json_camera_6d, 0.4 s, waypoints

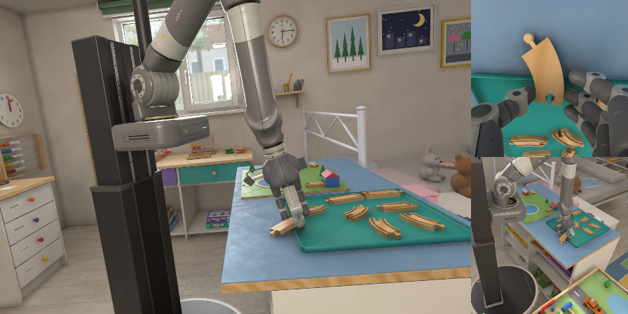R 165 160 771, 33 93 15, 3 -17 99, 38, tips 0 -31 176, 30 36 178, 0 30 178, -30 35 178. Base. Camera 1121, -10 -98 -17
{"arm": {"position": [0.165, 0.160, 0.771], "rotation": [-0.942, 0.323, 0.087, 0.033, -0.167, 0.985], "gripper": 0.038, "thumb": [0.000, -0.031, 0.176], "index": [0.030, 0.036, 0.178], "middle": [0.000, 0.030, 0.178], "ring": [-0.030, 0.035, 0.178]}, "base": [0.000, 0.000, 0.000]}

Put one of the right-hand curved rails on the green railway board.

{"arm": {"position": [0.144, 0.106, 0.758], "rotation": [-0.986, 0.145, -0.081, -0.104, -0.152, 0.983], "gripper": 0.036, "thumb": [0.000, -0.030, 0.176], "index": [0.030, 0.036, 0.178], "middle": [0.000, 0.029, 0.178], "ring": [-0.030, 0.035, 0.178]}, "base": [0.000, 0.000, 0.000]}
